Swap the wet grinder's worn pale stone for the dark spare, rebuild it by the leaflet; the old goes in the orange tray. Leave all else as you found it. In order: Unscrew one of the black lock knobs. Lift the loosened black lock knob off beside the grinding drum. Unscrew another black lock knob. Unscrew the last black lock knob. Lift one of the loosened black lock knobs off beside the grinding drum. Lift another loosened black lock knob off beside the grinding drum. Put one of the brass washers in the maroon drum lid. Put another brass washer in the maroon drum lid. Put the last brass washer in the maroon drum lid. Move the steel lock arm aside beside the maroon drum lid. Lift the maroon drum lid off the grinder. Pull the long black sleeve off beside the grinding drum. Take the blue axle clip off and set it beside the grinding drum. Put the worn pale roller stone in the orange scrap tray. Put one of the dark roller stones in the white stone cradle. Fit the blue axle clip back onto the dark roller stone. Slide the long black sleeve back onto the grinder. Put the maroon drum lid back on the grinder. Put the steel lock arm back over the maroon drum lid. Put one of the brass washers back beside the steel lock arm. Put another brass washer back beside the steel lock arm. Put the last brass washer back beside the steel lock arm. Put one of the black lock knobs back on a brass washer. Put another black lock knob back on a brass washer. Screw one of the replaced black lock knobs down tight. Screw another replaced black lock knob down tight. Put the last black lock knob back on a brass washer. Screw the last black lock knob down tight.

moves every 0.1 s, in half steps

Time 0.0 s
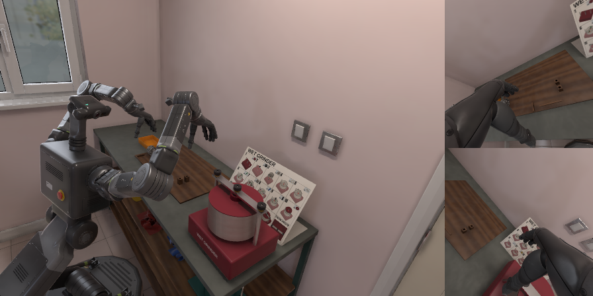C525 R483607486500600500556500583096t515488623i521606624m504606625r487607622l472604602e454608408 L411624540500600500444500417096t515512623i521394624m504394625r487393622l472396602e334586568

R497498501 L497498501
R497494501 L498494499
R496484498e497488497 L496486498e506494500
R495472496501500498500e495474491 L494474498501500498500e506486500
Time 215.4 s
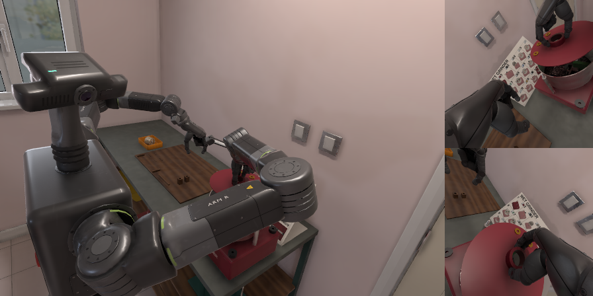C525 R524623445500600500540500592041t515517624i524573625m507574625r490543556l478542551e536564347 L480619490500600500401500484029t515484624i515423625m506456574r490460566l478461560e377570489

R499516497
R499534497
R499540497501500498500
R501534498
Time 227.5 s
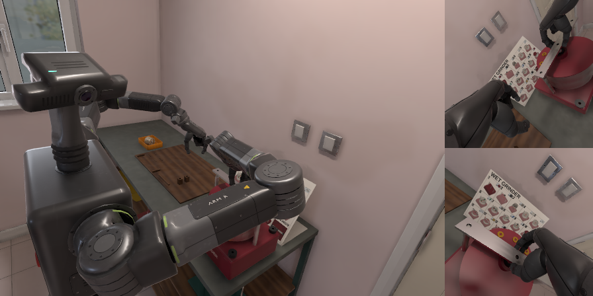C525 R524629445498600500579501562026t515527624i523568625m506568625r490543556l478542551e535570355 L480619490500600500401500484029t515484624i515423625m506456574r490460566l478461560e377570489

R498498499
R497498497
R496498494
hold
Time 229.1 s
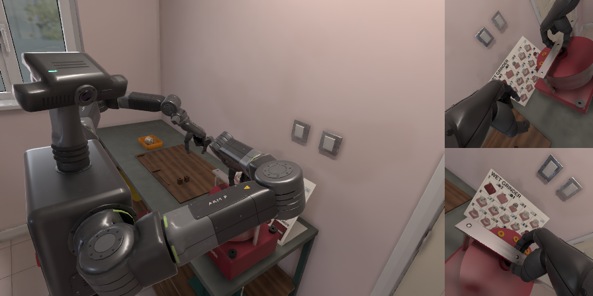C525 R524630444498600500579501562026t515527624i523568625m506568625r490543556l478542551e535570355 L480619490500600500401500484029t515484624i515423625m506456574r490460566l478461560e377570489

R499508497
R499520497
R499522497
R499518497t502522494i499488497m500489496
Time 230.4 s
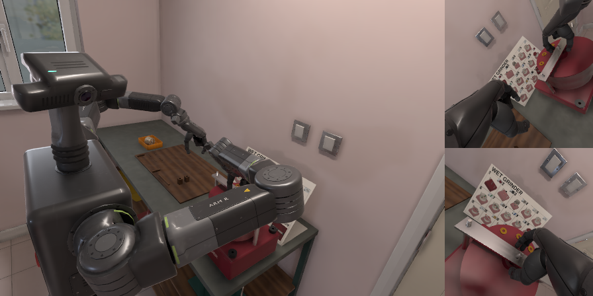C525 R524634444498600500579502561046t514517624i523578626m506579625r490542559l479540555e535573356 L480619490500600500401500484029t515484624i515423625m506456574r490460566l478461560e377570489

R501468498m500499500l501498503
R500462496r500500504l501498503e494476498
R500466496r500500502
R499480497r500500502l500500502
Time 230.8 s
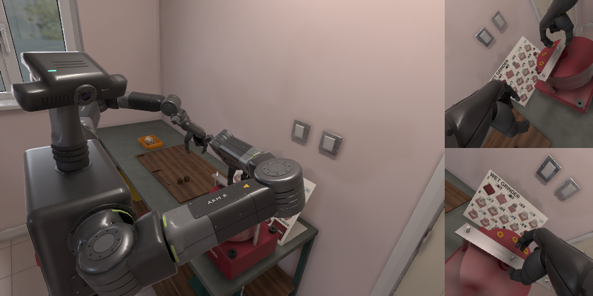C525 R524628444498600500579501561045t514517624i523577626m506577625r490541564l479538558e534569355 L480619490500600500401500484029t515484624i515423625m506456574r490460566l478461560e377570489

hold
Rl500501501
hold
Li500499500
Lt500506501i500492501
Lt500516501i500482501
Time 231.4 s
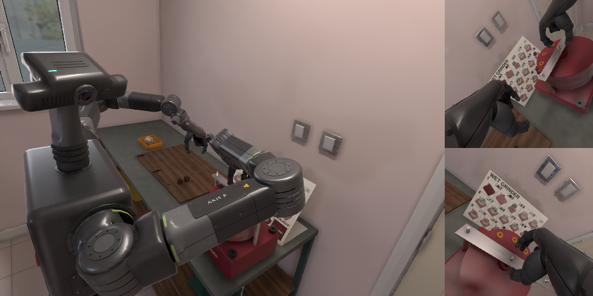C525 R524628444498600500579502561045t514517624i523577626m506577625r490540566l479539559e534569355 L480620490500600500401500484031t515485624i515421626m506456574r490460566l478461560e377570489

Lt500524500i500476499
Lt500522498i500480497
hold
hold
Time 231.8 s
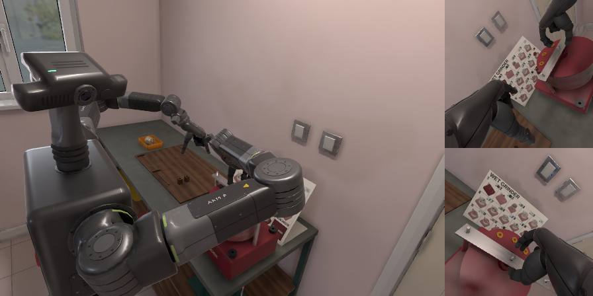C525 R524628444498600500579502561045t514517624i523577626m506577625r490540566l479539559e534569355 L480619490500600500401500484069t515510624i515397625m506456574r490460566l478461560e377570489

hold
Lt500501500
Ri500501500m500499500
Rt500495501i499508501m499490495
Rt500484501i496518501m499478482
Rt501476500i495525499m499470463
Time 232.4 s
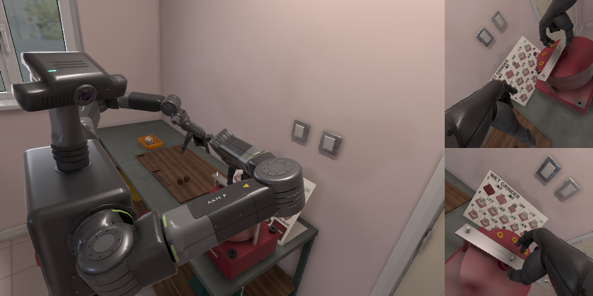C525 R524628444498600500579502561049t514511625i522585627m506566619r490540566l479539559e534569355 L480619490500600500401500484070t515512623i515398625m506456574r490460566l478461560e377570489

Rt501477498i494521497m500477460
Ri495511497m501489469
Rt500494498m501497487
Rm501500494
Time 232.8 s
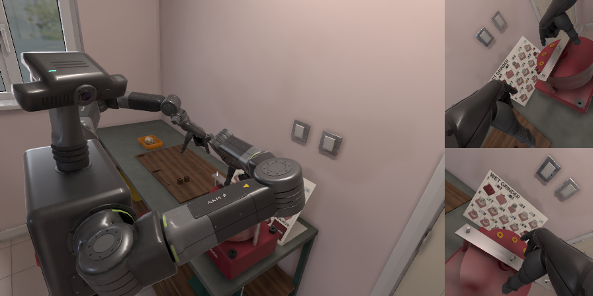C525 R524628444498600500579502561070t515489623i515605624m506543577r490540566l479539559e534569355 L480619490500600500401500484070t515512623i515398625m506456574r490460566l478461560e377570489

Ri500501500m500501497
Rt500499500
R506498502500488500500t500509502i500490502m500500499 Lt500494502i500505501
R519500512500458500500t500515502i500488502 Lt500488502i500510501
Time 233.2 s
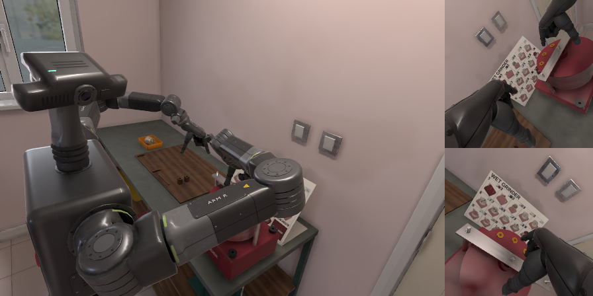C525 R524628445498600500577502564069t515489623i515603625m506544574r490540566l479539559e535569355 L479619490500600500401500484069t515511623i515399625m506456574r490460566l478461560e377570489

R532500522500434500500t500515500i500488501 Lt500487501i500510500
R537500526503426499500t500511496e517530475 Lt500489500i500506499
R538500529503422499500t500509490 Li500507492
R534500527503426499500t501511484i500495491 Lt500497497i500511484
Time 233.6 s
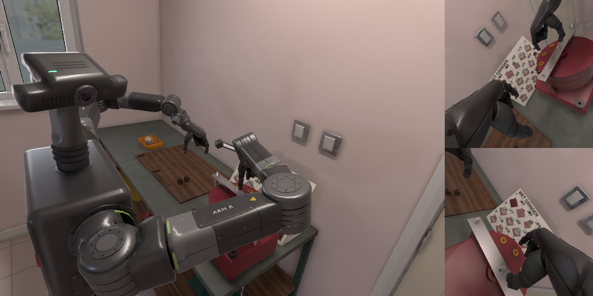C525 R532628451499600499533502594044t515507621i515590626m506544574r490540566l479539559e538576350 L480620490500600500401500484048t515497625i515412625m506456574r490460566l478461560e377570489

R531500526504430500500t501509486i500491486 Lt500494493i501511483
R528510522503436499500t501510491i501489483 Lt501489485i502509489
R524524516503446499500t501511496i501491488 Lt501490484i502510496
R516538509503466499500t500506499i501490495 Lt501491488i501509499
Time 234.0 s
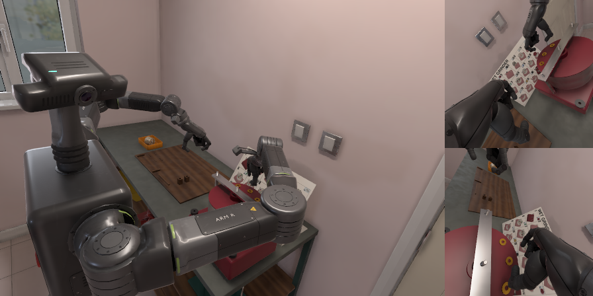C525 R538631457500600500487500599025t517520607i516577609m506544574r490540566l479539559e538587355 L480619490500600500401500484030t516486612i517426608m506456574r490460566l478461560e377570489

R506548500501486498500t500503499i501491499 Lt500490495i500505500
R501536498i501495500 Lt500493499i500501500
Ri500497500 Lt500498499i501505499m500500499r500500499l501500499
Li500501500m501500500r500500501l501500500
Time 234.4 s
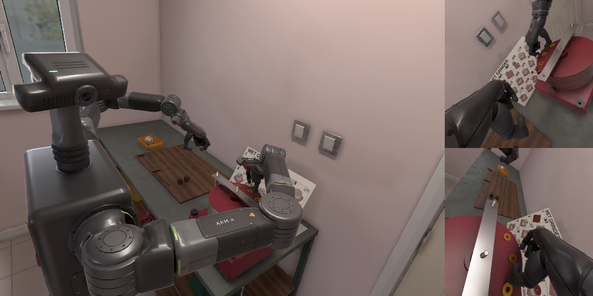C525 R539639457500600500480500598018t517523606i517569608m506544574r490540566l479539559e537592357 L480619490500600500401500484018t516477607i517431608m506456574r490460566l478461560e377570489

Lt501499500r500500501
Rt500504499i501495498m500500499r500500499l500500499 Lt501496500m500500501r500500501
Rt500502500i500499500m500501500r500500501l501500500 Lt500497499i500504498m500500499r500500499l500500499
Rt500504500i500496499m500500499r500500499l500500499 Lt500499500i500499500m499500500r500500499l500501500
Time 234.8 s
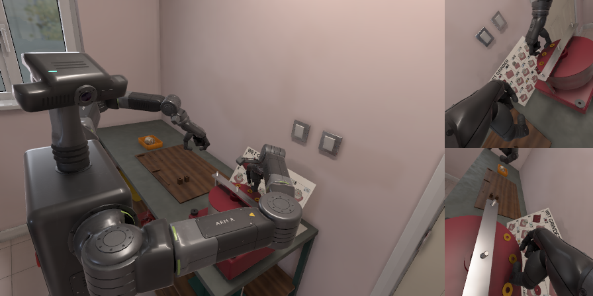C525 R539639457500600500481500598014t517526606i518566607m506544574r490540565l479539559e537592357 L480619490500600500401500484016t517475606i517433608m506456574r490460566l479461560e377570489

Rt500500501i499502501m500500501r500500501l500500501 Lt500499500i500499500l500501500
Ri500502500 Ll500500501
hold
Ri500501500
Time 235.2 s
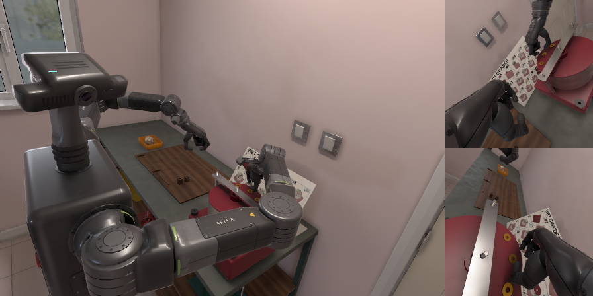C525 R539639457500600500481500598015t517526607i517568607m506544575r490540566l478539560e537592357 L480619490500600500401500484015t517474606i517432608m506456574r490460566l479461560e377570489

hold
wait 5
R502516496e499506502
R503532497502502501500e500514500
R503532497e500512500
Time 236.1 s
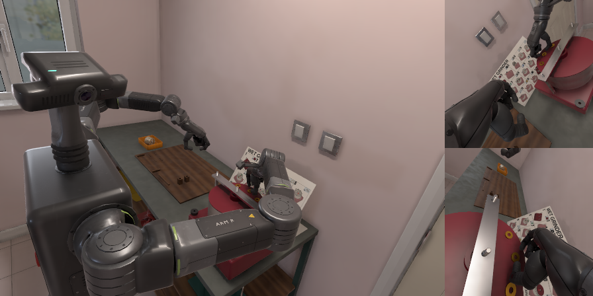C525 R539643457500600500481500598015t517526607i517568607m506544575r490540566l478539560e537593357 L480619490500600500401500484015t517474606i517432608m506456574r490460566l479461560e377570489

R501520498e498512504
R499510497e498510504
Re499504502
hold
